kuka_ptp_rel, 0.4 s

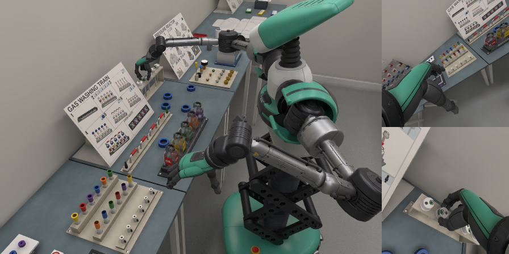R joints 84 60 -75 68 64 -58 32, 650 -467 124, 0 0 -100, 94 -34 0, 26, tips 15 26 125, 24 67 126, 6 67 125, -10 40 66, -22 39 60. L joints 111 107 -76 116 104 -79 -8, 378 433 298, -1 0 -100, -94 34 1, 96, tips 15 12 123, 21 -106 124, 4 -106 125, -13 -107 122, -28 -104 102. Torso joints 237. Base. Camera 375 967 908, 2 -79 -62, -100 -1 -2

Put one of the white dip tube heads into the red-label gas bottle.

R: GRIP(8.8)
R: SET_thumb({thumb_x 1.0, thumb_y 13.7, thumb_z -3.6})
R: SET_index({index_x -0.7, index_y -4.3, index_z -2.0})
R: SET_middle({middle_x -0.5, middle_y -3.7, middle_z -2.3})
R: SET_ring({ring_x 0.0, ring_y 0.0, ring_z -3.8})
R: SET_little({little_x 1.0, little_y 0.0, little_z -3.4})
